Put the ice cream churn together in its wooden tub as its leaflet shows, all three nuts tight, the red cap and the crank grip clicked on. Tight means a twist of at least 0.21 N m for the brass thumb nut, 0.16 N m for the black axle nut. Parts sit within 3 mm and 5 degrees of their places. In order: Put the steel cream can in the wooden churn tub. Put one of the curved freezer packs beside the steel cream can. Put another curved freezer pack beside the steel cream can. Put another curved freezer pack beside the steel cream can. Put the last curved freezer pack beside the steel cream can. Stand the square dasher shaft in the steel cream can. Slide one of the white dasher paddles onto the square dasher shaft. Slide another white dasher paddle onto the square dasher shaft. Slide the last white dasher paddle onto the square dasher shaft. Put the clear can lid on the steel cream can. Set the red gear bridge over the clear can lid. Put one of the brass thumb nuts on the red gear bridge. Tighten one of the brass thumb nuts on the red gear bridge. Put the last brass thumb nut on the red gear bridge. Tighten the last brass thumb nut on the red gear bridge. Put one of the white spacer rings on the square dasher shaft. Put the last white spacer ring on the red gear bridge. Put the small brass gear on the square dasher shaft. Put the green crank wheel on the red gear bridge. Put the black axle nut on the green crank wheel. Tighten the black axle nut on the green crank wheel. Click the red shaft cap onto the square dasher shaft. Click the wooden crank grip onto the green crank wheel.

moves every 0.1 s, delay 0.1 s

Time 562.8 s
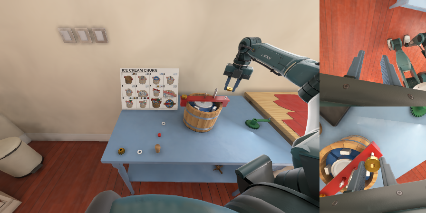C539 R593581385500600500586500449029e603535311 L387561279500600500600500494035e368525208 E477539

R499500500
R499505500
R499511499
R500518499499500500500
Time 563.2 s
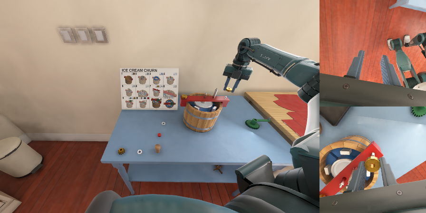C539 R592582385500600500586500449029e604535311 L387561279500600500600500494035e368525209 E477539

R499521499
R499518499
R500513500
R500508500
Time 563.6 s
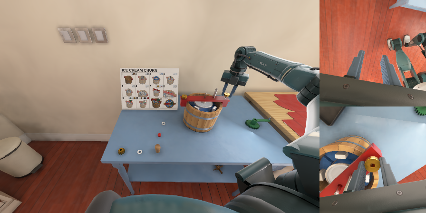C539 R592590385501600499586499449029e604538311 L387561279500600500600500494035e368525208 E477539

R499504500
hold
R500500500
R500500500500500500500
hold
R499500500500502500500
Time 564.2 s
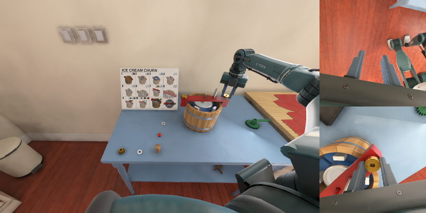C539 R592592385501600499586499449029e604538311 L387561279500600500600500494035e368525209 E477539

R499500500500514500500
R499500500500529500500
R499500500500543500500
R499500501500553500500
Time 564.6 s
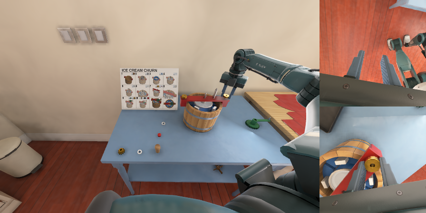C539 R592592385501600500574499432029e604538311 L387561279500600500600500494035e368525208 E477539

R499500501500557500500e499497501
R499500501500558500500
R500500501500559500500
R500500500499559500500
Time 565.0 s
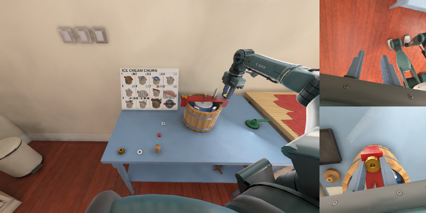C539 R592592385500600500502500400029e604538311 L387561279500600500600500494035e368525208 E477539

R500500500499558500500
R500501500499558500500
R500501500499559500500
R500501500499559500500e498497501
